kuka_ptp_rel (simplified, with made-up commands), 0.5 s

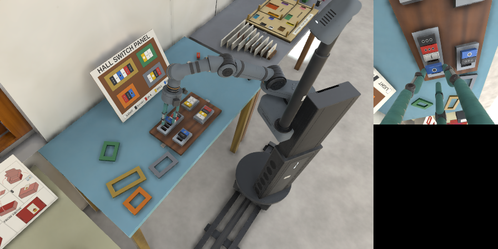R joints -50 -26 60 42 -144 -79 123, 236 680 1035, -16 25 -95, -50 -85 -14, 51. Torso joints 841. Base. Camera -592 906 2219, 53 -22 -82, -36 -93 1

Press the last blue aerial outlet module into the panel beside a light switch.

PTP_REL {A1 2.23, A2 -2.90, A3 0.28, A4 2.71, A5 -1.69, A6 4.69, A7 -0.80}
GRIP(40.2)
